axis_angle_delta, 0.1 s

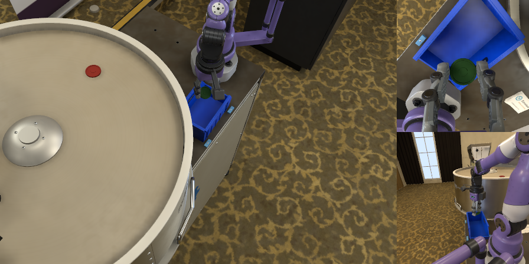R 188 -75 128, 0 0 -100, 7 -100 0, 34. Camera 730 -256 917, -47 15 -87, 20 98 6

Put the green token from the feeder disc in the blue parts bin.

position: -0.1 -0.1 -1.7; gripper: 0.0
